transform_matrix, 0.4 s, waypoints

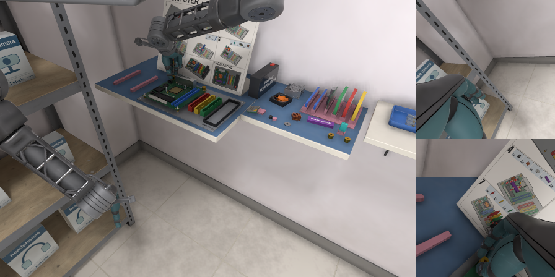R 528 15 913, -1 1 -100, 100 -7 -1, 7, tips 16 37 124, 23 58 125, 6 61 125, -10 40 65. L 74 111 632, -1 0 -100, -88 -48 1, 96, tips 15 12 123, 21 -106 124, 4 -106 125, -13 -107 122. Camera -371 -267 1364, 76 11 -64, 15 -99 0
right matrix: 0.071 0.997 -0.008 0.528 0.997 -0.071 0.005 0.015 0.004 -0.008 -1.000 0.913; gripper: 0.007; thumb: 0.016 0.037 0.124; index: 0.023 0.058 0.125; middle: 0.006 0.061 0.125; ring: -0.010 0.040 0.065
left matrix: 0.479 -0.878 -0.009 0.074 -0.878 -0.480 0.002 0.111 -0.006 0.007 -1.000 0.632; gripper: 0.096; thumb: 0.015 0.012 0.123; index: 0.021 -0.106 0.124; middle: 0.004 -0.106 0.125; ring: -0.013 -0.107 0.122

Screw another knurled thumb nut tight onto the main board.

right matrix: 0.801 0.598 -0.002 0.530 0.598 -0.801 0.002 0.014 0.000 -0.003 -1.000 0.912; gripper: 0.000; thumb: 0.018 0.053 0.117; index: 0.022 0.053 0.123; middle: 0.005 0.050 0.120; ring: -0.010 0.040 0.060
left matrix: 0.479 -0.878 -0.008 0.075 -0.878 -0.479 0.002 0.111 -0.005 0.007 -1.000 0.632
